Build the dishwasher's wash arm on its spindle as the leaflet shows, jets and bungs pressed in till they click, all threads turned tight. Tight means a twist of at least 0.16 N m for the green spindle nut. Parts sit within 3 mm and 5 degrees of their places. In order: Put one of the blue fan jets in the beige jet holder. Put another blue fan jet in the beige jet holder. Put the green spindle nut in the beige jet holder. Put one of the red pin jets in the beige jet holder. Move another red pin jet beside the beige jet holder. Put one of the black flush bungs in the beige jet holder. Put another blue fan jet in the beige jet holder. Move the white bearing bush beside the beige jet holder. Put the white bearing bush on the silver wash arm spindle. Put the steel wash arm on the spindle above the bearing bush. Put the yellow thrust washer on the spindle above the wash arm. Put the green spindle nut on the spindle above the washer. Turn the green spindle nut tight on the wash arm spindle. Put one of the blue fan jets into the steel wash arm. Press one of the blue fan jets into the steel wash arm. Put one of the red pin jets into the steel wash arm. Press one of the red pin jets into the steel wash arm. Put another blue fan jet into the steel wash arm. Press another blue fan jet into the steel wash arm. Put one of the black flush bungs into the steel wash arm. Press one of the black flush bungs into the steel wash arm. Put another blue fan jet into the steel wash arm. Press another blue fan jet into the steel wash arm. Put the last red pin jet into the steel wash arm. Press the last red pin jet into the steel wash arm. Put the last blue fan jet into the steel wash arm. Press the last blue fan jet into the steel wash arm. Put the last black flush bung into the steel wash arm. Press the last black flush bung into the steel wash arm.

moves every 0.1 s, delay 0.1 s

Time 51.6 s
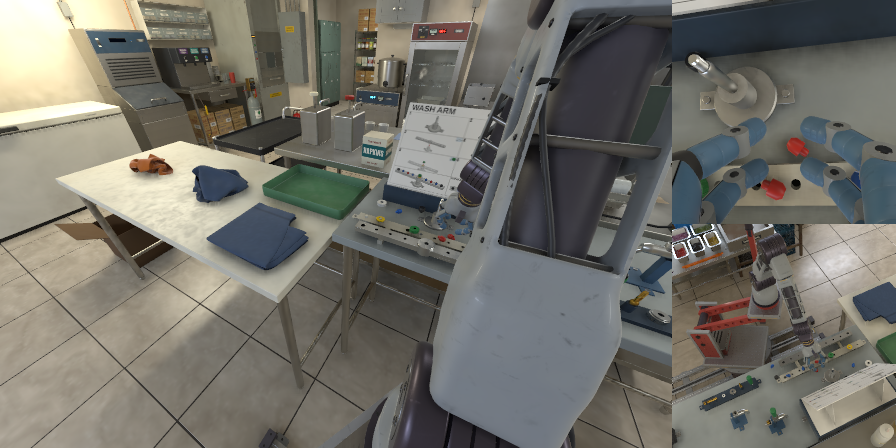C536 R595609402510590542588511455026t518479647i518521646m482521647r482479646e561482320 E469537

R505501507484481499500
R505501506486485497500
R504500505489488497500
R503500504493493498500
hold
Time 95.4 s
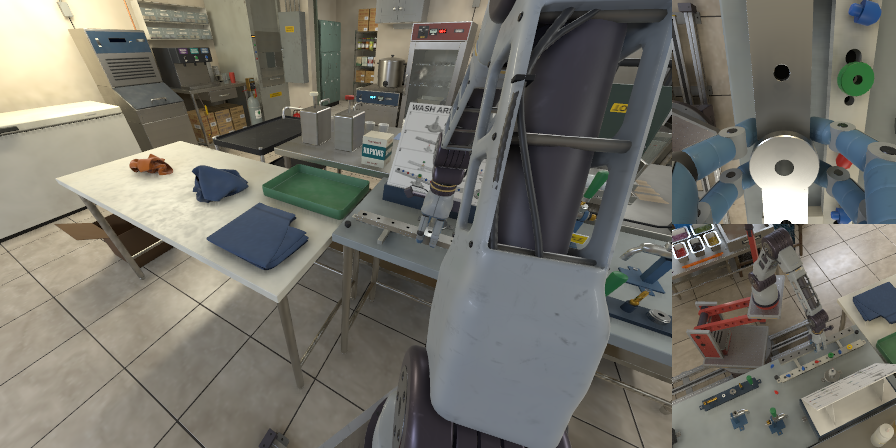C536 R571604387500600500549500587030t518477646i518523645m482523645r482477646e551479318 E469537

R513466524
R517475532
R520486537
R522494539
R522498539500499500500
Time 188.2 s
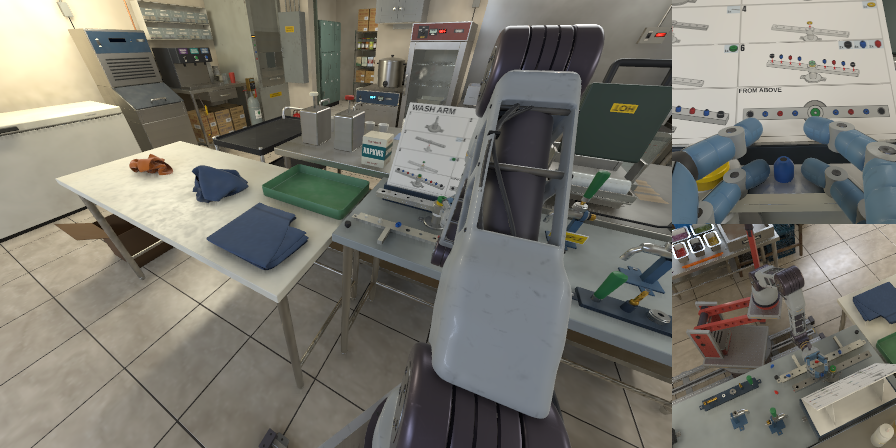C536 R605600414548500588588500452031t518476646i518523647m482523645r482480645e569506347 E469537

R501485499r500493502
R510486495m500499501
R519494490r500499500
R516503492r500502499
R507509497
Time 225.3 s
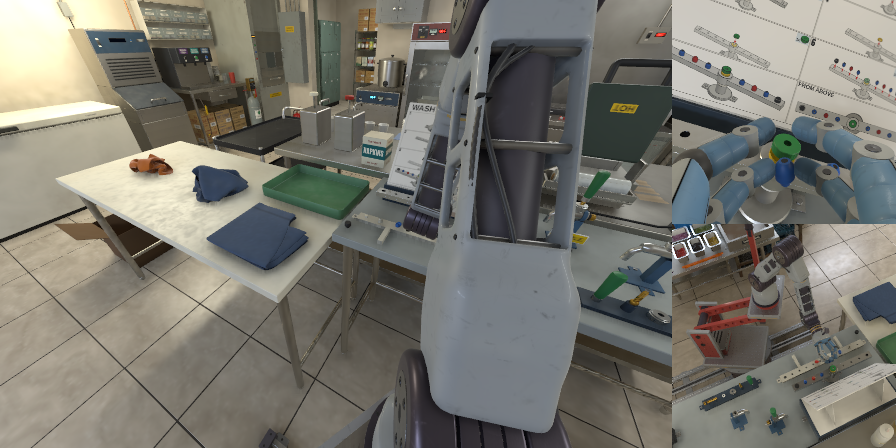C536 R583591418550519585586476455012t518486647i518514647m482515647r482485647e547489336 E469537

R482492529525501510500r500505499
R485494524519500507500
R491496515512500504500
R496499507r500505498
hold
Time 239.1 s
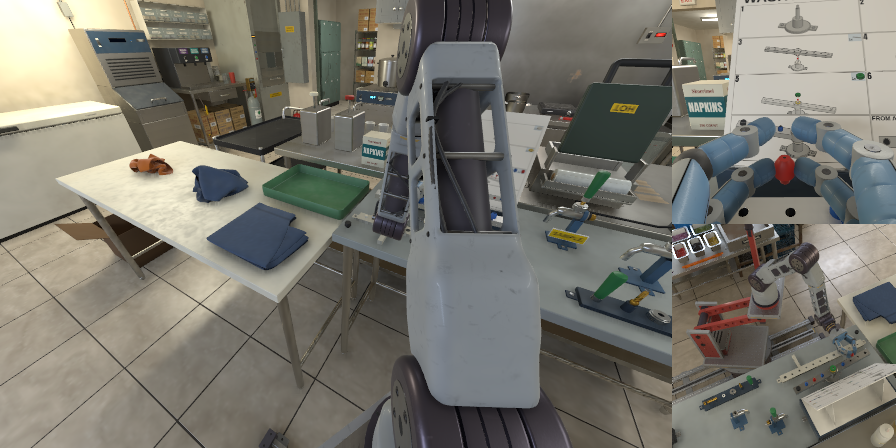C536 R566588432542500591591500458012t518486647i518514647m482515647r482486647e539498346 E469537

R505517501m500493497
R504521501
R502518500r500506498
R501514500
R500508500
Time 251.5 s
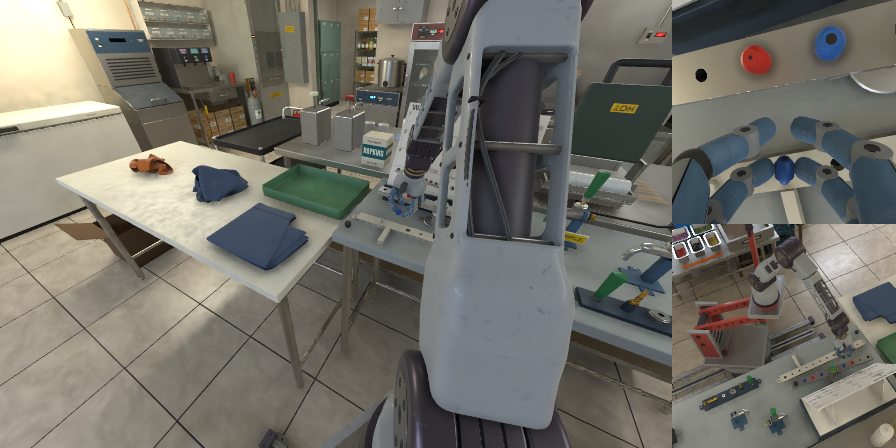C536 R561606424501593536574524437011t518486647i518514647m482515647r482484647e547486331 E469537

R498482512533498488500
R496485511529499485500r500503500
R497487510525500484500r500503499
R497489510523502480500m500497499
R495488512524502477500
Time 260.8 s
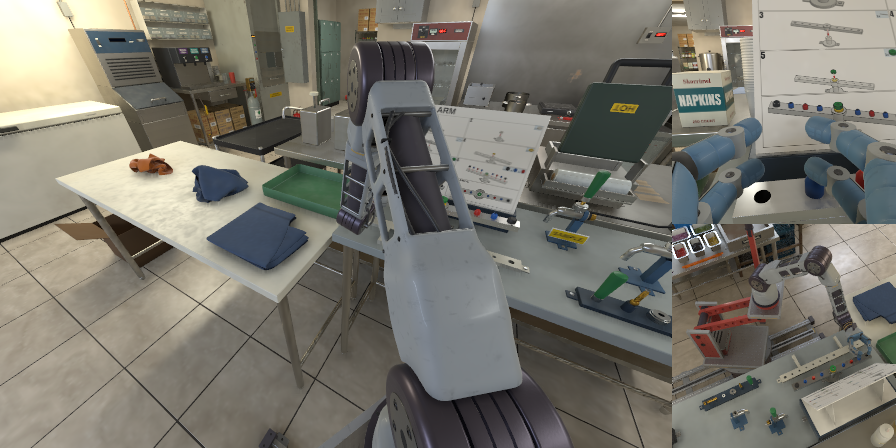C536 R552594444555501583583499445033t518476647i518525647m482524647r482475647e523505352 E469537

R468491470487481507500
R463495466482477509500
R461497463480474509500
R460501463479474507500
R461509465478475505500
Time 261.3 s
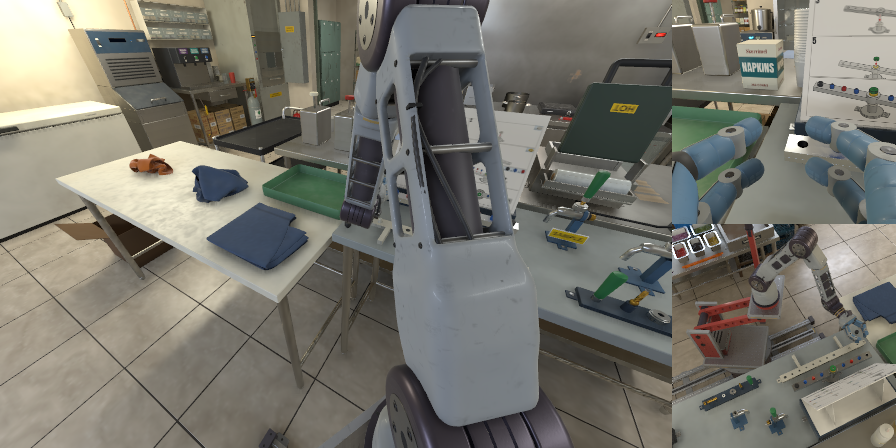C536 R533592427520530593598501479033t518476647i518525647m482525647r482475647e527485329 E469537

R463518470478477502500m500499500
R472527478480482500500
R481531485483486498500
R487528492487491498500
R492521495491494499500
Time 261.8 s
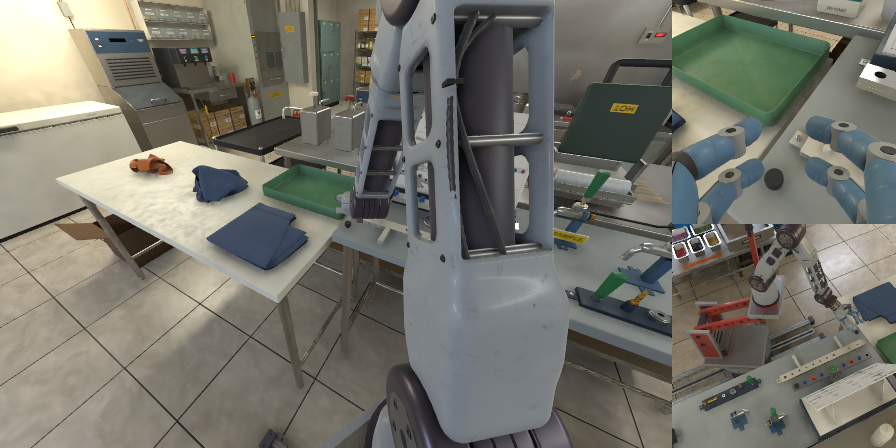C536 R518604415491560580599500511033t518476647i518525647m482524647r482475647e529481324 E469537

R495512497
R499504499498499500500
hold
hold
R499508506
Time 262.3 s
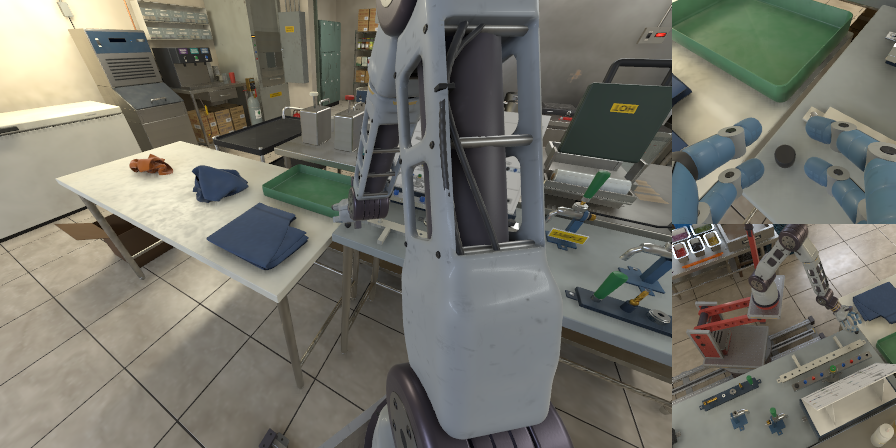C536 R516608413489565576599500514033t518476647i518525647m482524647r482475647e528482325 E469537

R499516512501499500500
R499520513
R499516510
R498512507
R499507504t500502500i500498500m500497500r500502500
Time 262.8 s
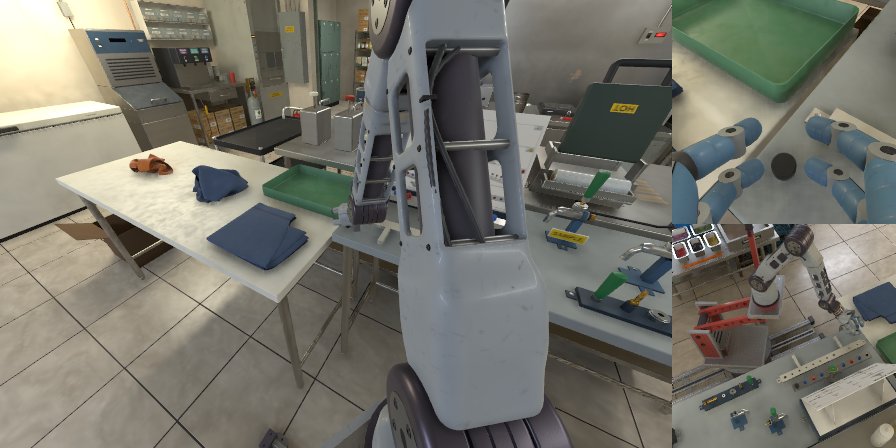C536 R515615418489564576599500515033t518476647i518525647m482524647r482475647e527488334 E469537

R500503502t500505500i500495500m500494500r500505500
Rt500505500
Rt500505500i500495500m500494500r500505500
Rt500505500i500494500r500505500
Rt500502499i500497499m500496499r500503499
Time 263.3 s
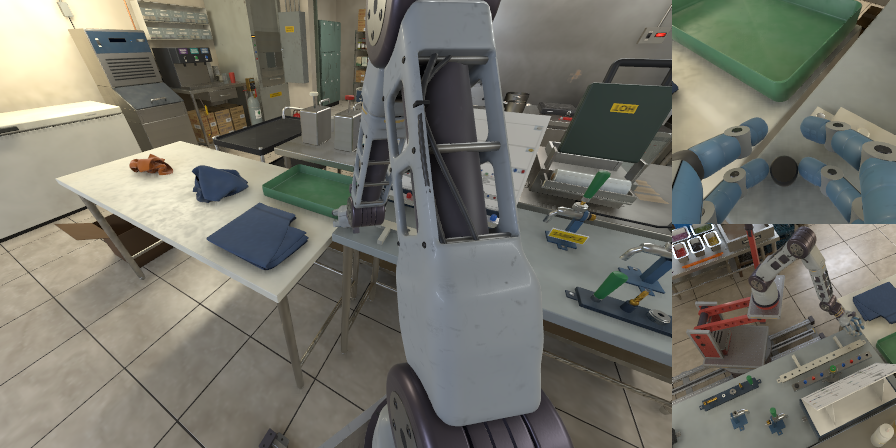C536 R515617419488564576599500515022t518482647i518520647m482518647r482480647e527489335 E469537

Rt500504498i500493497m500492497r500507497
Rt500504498i500493497m500491496r500508497
R500498500t500505499i500493498m500490497r500509498
R502492499i500496499m500491497
R505484500500501499500t500501500r500509498
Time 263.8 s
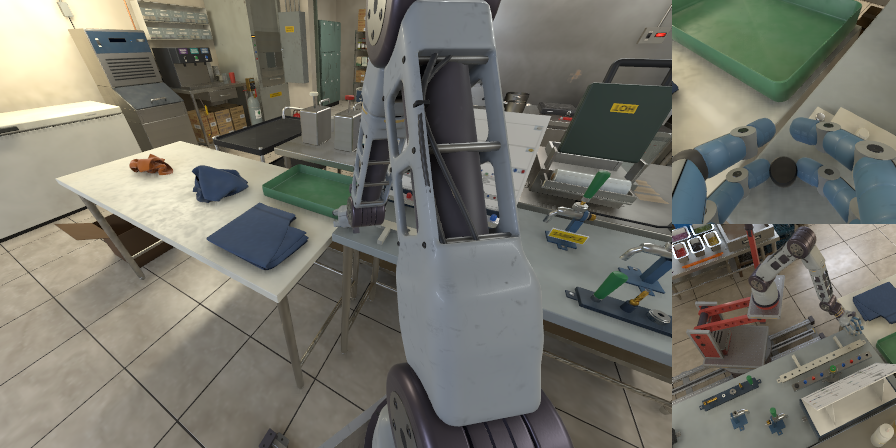C536 R515616419488564576599500515007t518488645i518511644m482516646r482482646e528488334 E469537

R511479505502506498500t500496502i500505503m500499500r500503500
R517477512504511497500r500504500
R522478518504515495500
R524479521503519495500r500505499
R523481521501521496500i500501500r500505498
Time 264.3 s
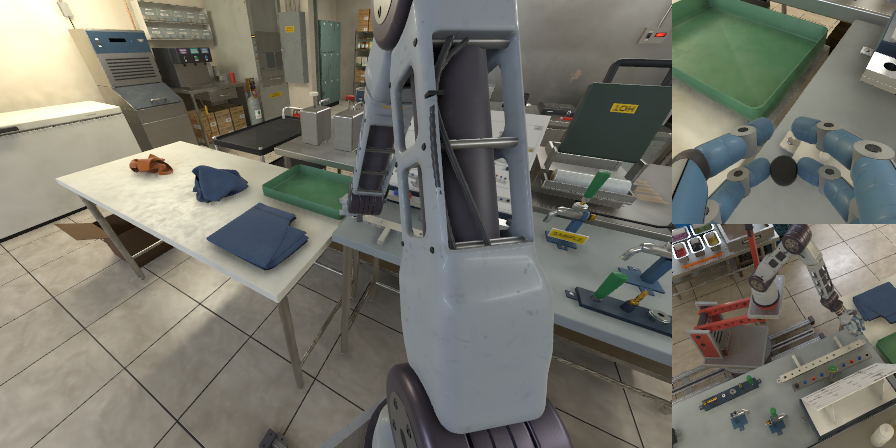C536 R523605425505561579600494499014t518485647i518515647m482518647r482482648e527485329 E469537

R523483520500521498500m500497499r500506498
R524483520499521500500m500496499
R525483521498521502500m500495499
R524483520498519505500r500506498
R522485518499516506500m500494499
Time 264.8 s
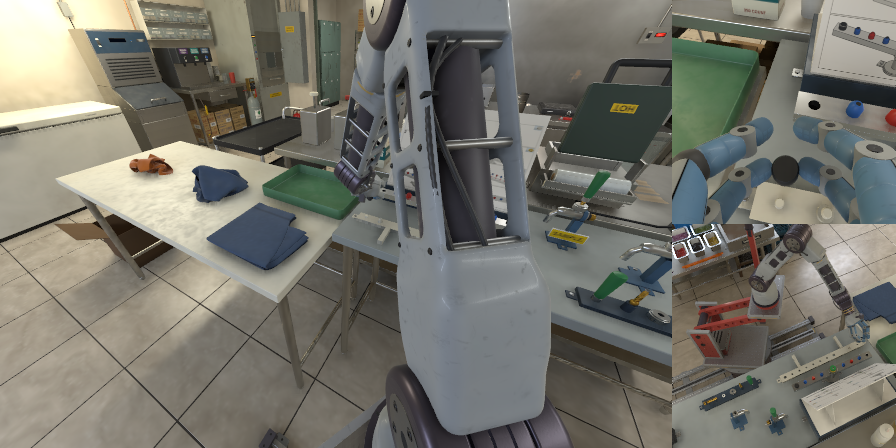C536 R536596435533562572593494463015t518485647i518515647m482518647r482483647e527485330 E469537

R519487515500512505500m500494498
R515490511500508503500m500493498r500506498
R509495506500505502500r500507498
R503498502m500492498
Rm500492497
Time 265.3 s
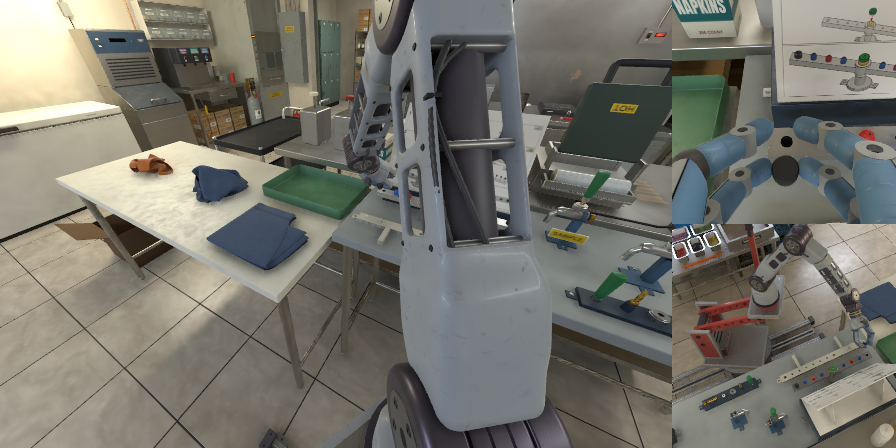C536 R544592441539565565586500449015t518485647i518515647m482518647r482483647e528486331 E469537

hold
Rm500491497r500508497
R501501501
R505503508m500491497
R510506515r500509497
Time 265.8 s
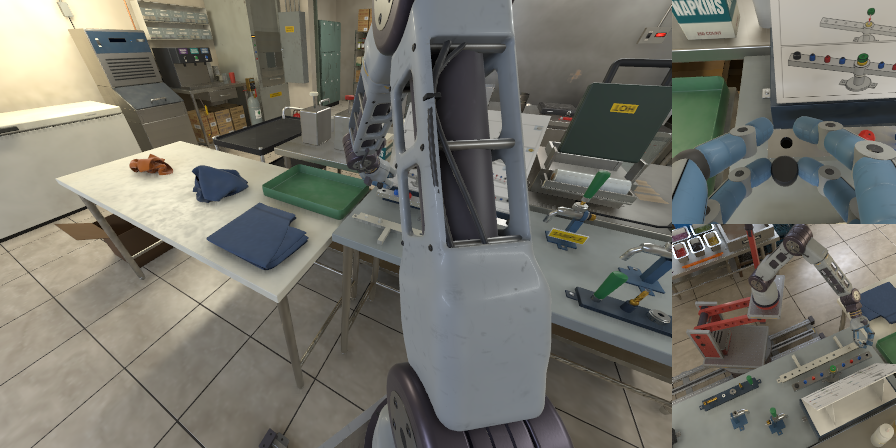C536 R544592441539565565586500449015t518485647i518515647m482517647r482483647e529487332 E469537

R513508519
R512507518m500490497
R508509512r500510497
R503509506m500490496
R501508502m500489496r500510496
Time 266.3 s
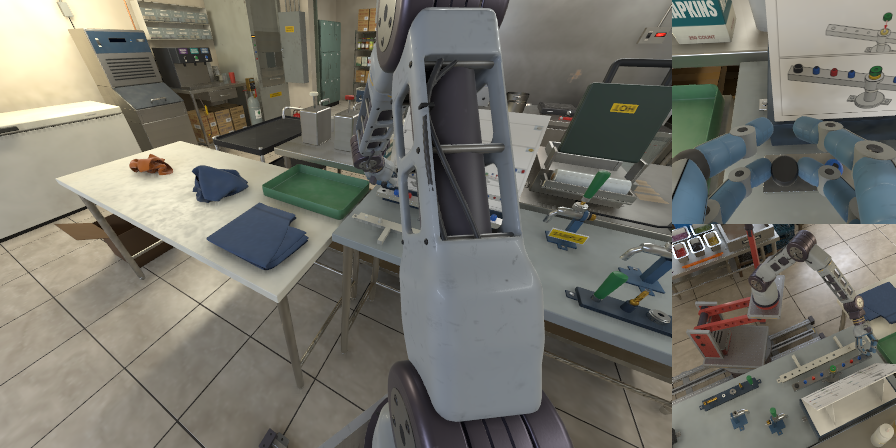C536 R549596449539565565586500449015t518485647i518515647m482517647r482483647e531492339 E469537

R500506501
R500505500r500511496
R500504500m500489496
hold
R500503500r500512496
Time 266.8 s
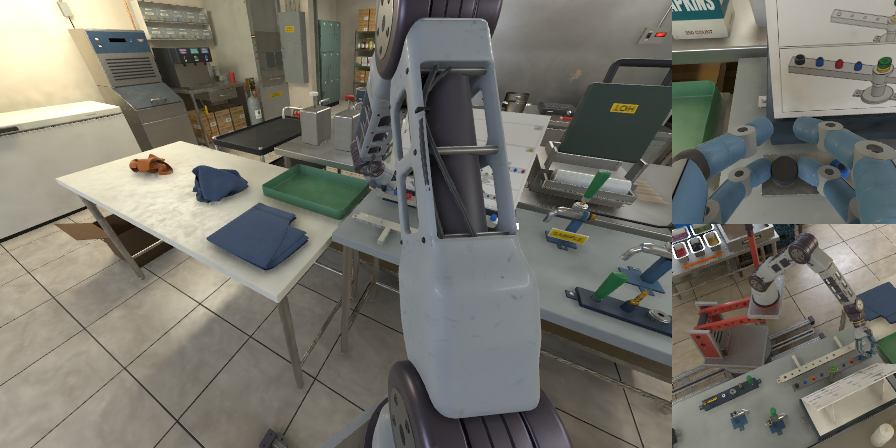C536 R549598450539565565586500449015t518485647i518515647m482517647r482483647e530493340 E469537

R500503500m500488496
R500504500
hold
Rr500513496
Rm500487495
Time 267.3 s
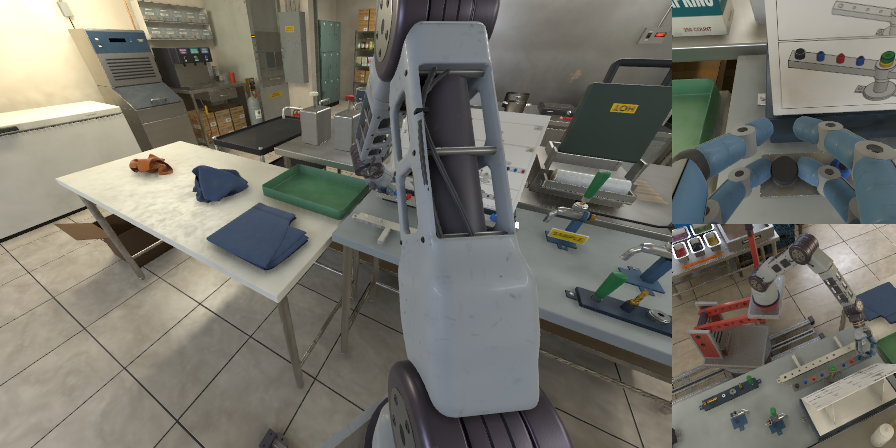C536 R549600449539565565586500449015t518485647i518515647m482517647r482483647e530493341 E469537

hold
hold
R499500499r500514495
R499500498
R499500498m500486495
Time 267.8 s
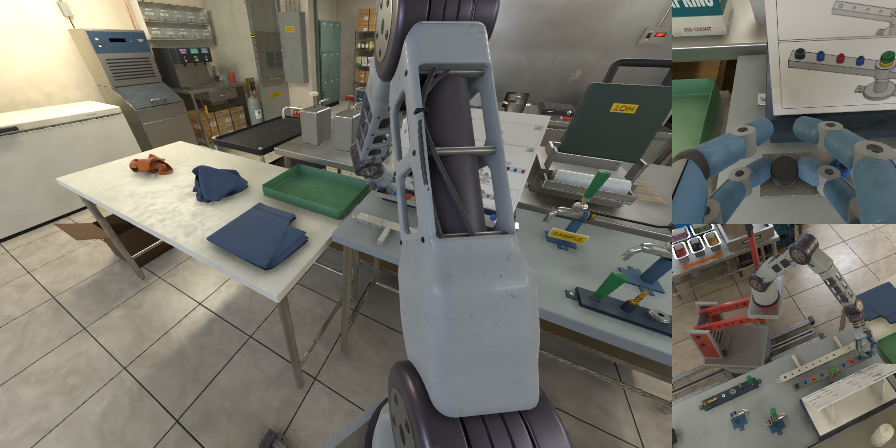C536 R549600449539565565586500449015t518485647i518515647m482517647r482483647e530493340 E469537

Rt500498500i500502500m500488495r500513495
Rt500495500i500505500m500492495r500509495
Rt500492500i500509500m500496496r500504496
Rt500490500i500510500m500501497r500500496
Ri500508500m500502498r500498497
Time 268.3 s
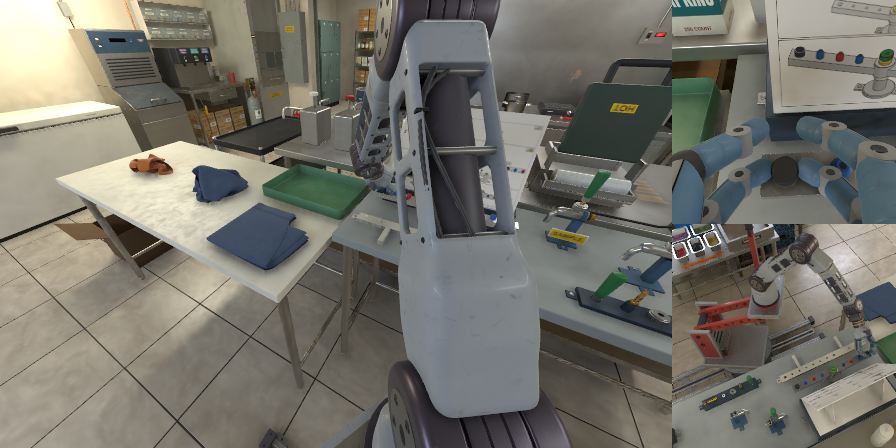C536 R549600449539565565586500449026t518479647i518521647m482518645r482483645e530493340 E469537

Rm500503499r500497499
Rm500504500r500495500
Rm500506502r500494502
R500499500m500506503r500493503
R500493500m500505502
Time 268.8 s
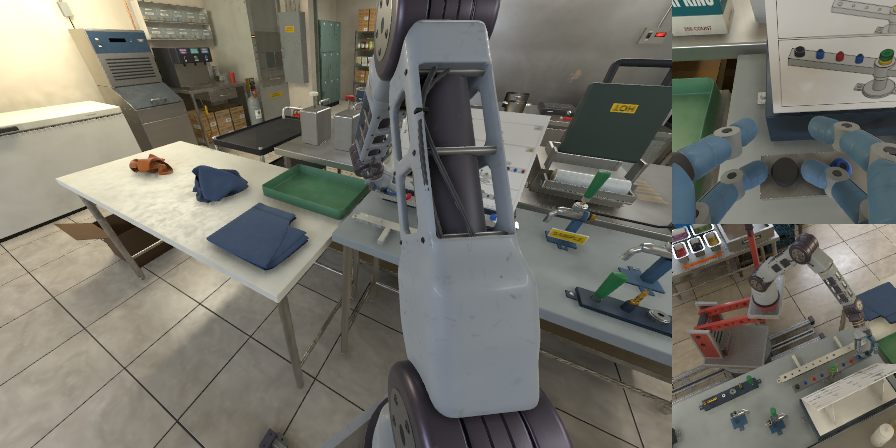C536 R549600449539565565586500449038t518473647i518527647m482523645r482477644e530493340 E469537

R498487501
R488487506
R480494511
R483505509
R494512504
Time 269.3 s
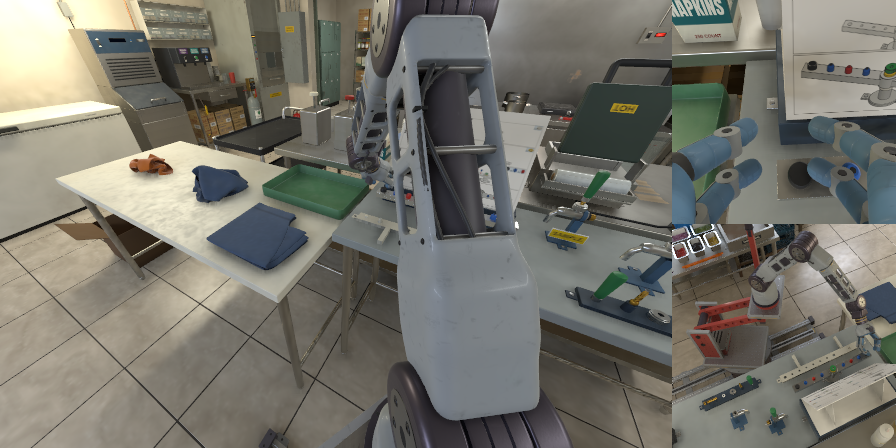C536 R544596452539565565586500449038t518473647i518527647m482527646r482473646e528493340 E469537

R499514501
R500512500
R500510500m500500501
hold
R499508500
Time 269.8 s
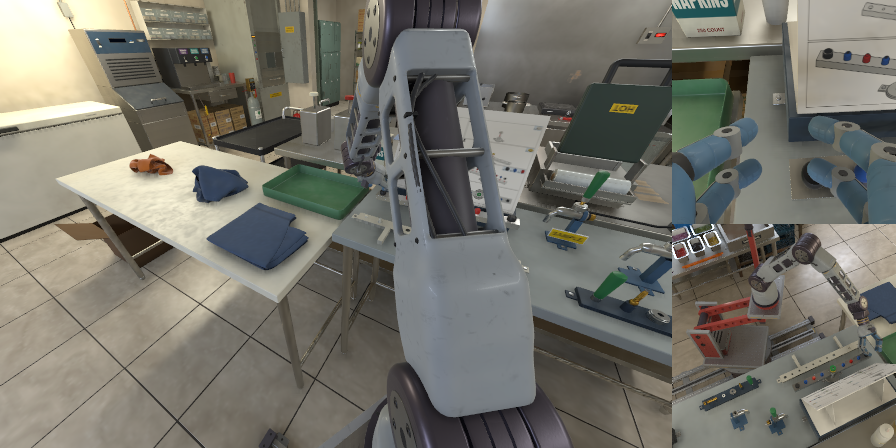C536 R543599452540564566586499449038t518473647i518527647m482527645r482473646e527495342 E469537

Rm500501502
R499506500t500498500i500502500m500503502r500498500
R501496499501500501500t500495500i500505500m500507502r500494500
R502486497501500500500t500492500i500509500m500512502r500491500
R505478489501499500500t500490500i500511500m500517501r500489500
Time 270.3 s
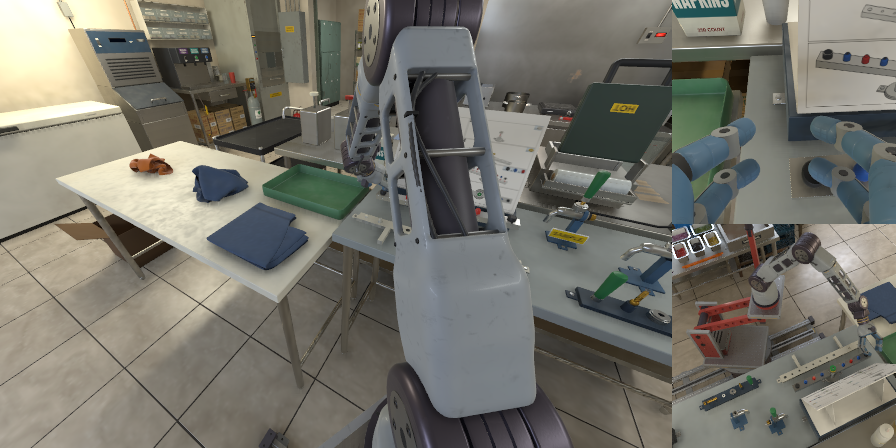C536 R544597451540564566586499449047t518468647i518531647m482532647r482469647e527493340 E469537

R507476479501498500500t500489500i500512500r500488500
R511478468501496500500t500488500i500512500m500510499r500488500
R513480462500495499500t500490500i500510500m500507499r500490500
R515480457500494499500
R515481455500493500500
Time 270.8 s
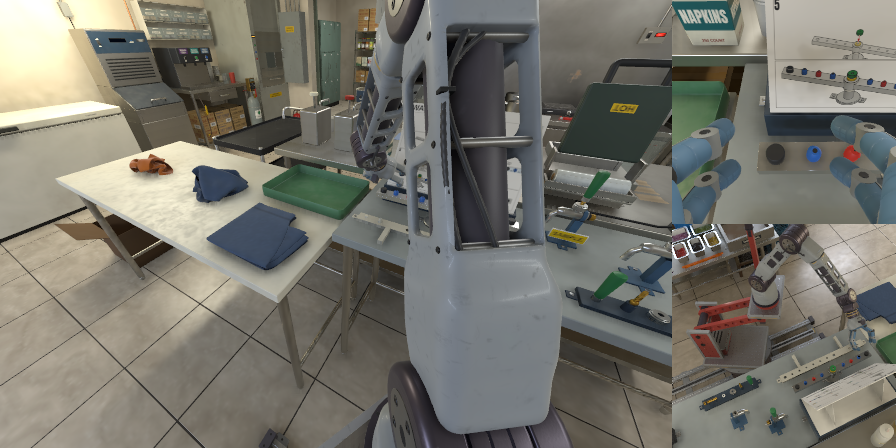C536 R549586436536563569589498455078t518453647i518546647m482547647r482454647e532481324 E469537

R515481454500493501500m500501500
R515481455500494500500r500499500
R515481456500495500500
R514482458501496500500
R512485463501497500500
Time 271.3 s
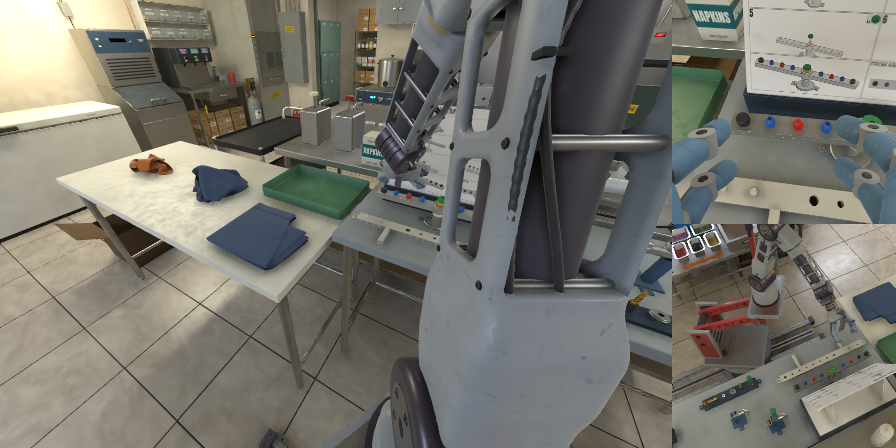C536 R556576413528562573594499465080t518452647i518547647m482548647r482452647e537471299 E469537

R510488469501498500500
R508490476
R506493482
R504497491
R502499497
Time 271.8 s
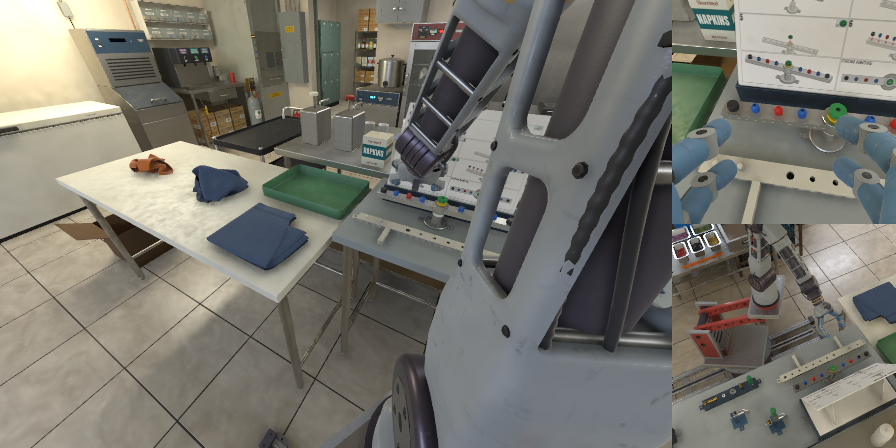C536 R560571401526561575594500467080t518452647i518547647m482548647r482452647e538468286 E469537

hold
hold
hold
hold
hold
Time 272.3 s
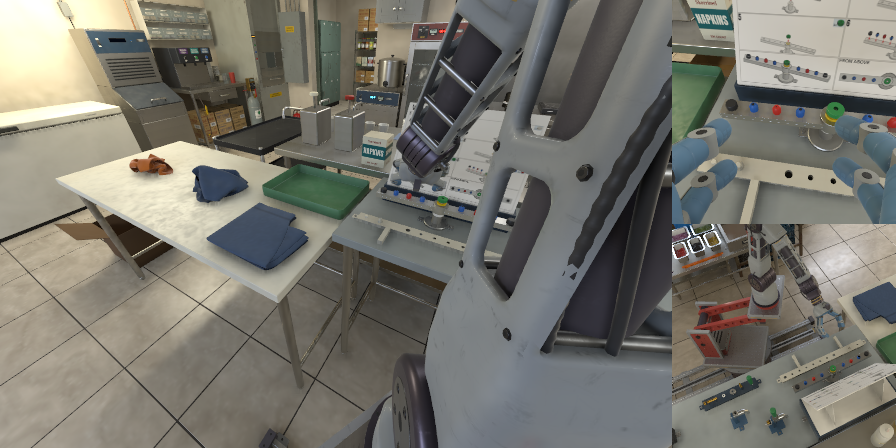C536 R560571401527561574594500467080t518452647i518547647m482548647r482452647e538468286 E469537

hold
hold
hold
hold
hold
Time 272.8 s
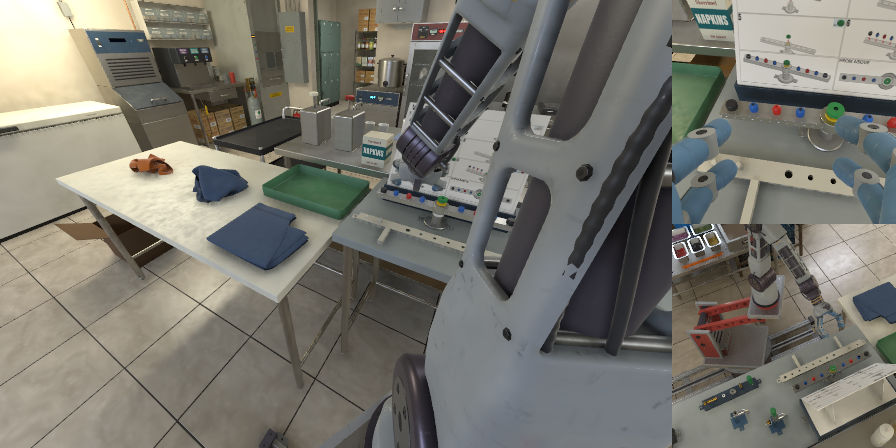C536 R560571401527561574594500467080t518452647i518547647m482548647r482452647e538468286 E469537

done
